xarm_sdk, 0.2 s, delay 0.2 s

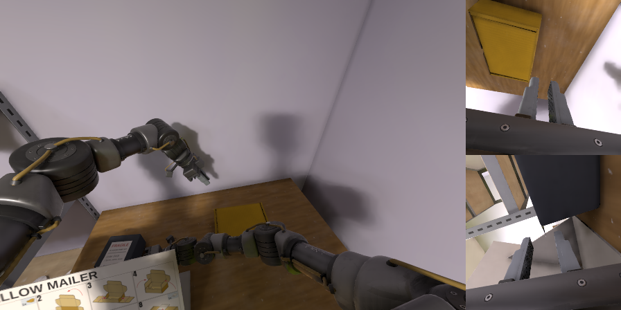R 440 270 920, -1 100 -7, -8 -7 -99, 32. L 642 -42 1075, -5 -49 -87, 99 -11 0, 15. Base. Camera 140 -23 1548, 79 -22 -57, -26 -97 0
right.set_servo_cartesian([440.2, 270.5, 919.6, -94.1, 4.9, 0.1])
right.set_gripper_position(244)
left.set_servo_cartesian([642.2, -41.7, 1075.1, -179.8, 29.7, 84.0])
left.set_gripper_position(116)
base.move(0.0, 0.0, 0.0)

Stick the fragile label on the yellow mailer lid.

right.set_servo_cartesian([441.4, 287.1, 919.1, -94.0, 5.4, 0.1])
base.move(-0.1, 0.0, 0.0)
